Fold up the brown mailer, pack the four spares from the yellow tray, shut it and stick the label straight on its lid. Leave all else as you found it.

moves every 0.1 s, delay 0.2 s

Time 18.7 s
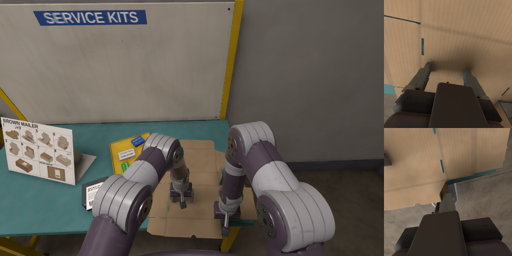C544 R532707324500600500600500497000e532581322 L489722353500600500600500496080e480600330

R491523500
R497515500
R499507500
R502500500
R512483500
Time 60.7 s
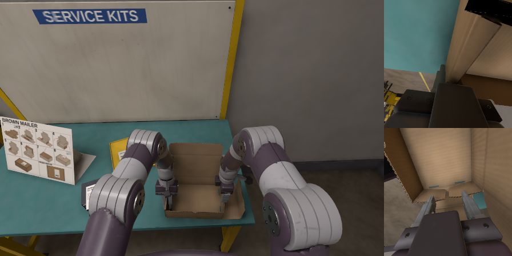C544 R537702353500600500502500600065e540583321 L473716341499591459600500497015e468601336

L502499500499500500493
L502499500499500500493
hold
L502499500500500500507
L502501500
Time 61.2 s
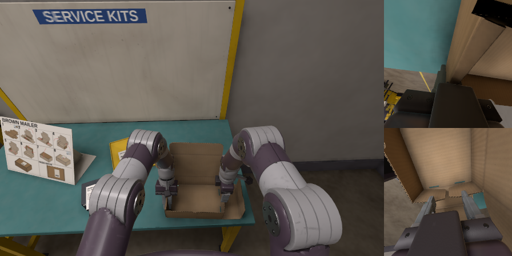C544 R537702353500600500502500600065e541584321 L473716341499591458600500497013e468601336

L502505500
L501508500
L501510499
L501513499
L502514499499500500507
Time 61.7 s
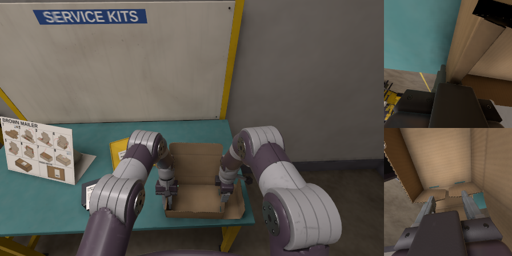C544 R537703353500600500502500600065e540584322 L473717342499591458600500497014e468602337

L502514498
L502514497
L502513496
hold
hold
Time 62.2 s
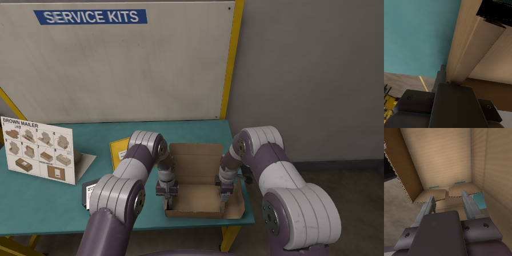C544 R537702354500600500502500600066e540584323 L473719343499593463600500496014e468602337

hold
hold
L502510496493498500509
hold
hold
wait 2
